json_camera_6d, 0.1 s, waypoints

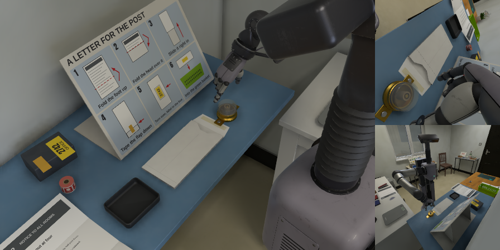R 108 -95 1131, -5 50 87, -71 59 -38, 53, tips 13 -6 104, 13 84 105, 5 36 63, -9 33 55. Base. Camera 846, -4 -70 -72
{"arm": {"position": [0.108, -0.095, 1.131], "rotation": [0.705, 0.634, -0.319, -0.707, 0.594, -0.383], "gripper": 0.053, "thumb": [0.013, -0.006, 0.104], "index": [0.013, 0.084, 0.105], "middle": [0.005, 0.036, 0.063], "ring": [-0.009, 0.033, 0.055]}, "base": [0.000, 0.000, 0.000]}

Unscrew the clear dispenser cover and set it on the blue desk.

{"arm": {"position": [0.111, -0.087, 1.146], "rotation": [0.396, 0.656, -0.642, -0.917, 0.310, -0.249], "gripper": 0.054, "thumb": [0.013, -0.006, 0.104], "index": [0.013, 0.085, 0.105], "middle": [0.005, 0.036, 0.064], "ring": [-0.009, 0.033, 0.055]}, "base": [0.000, 0.000, 0.000]}
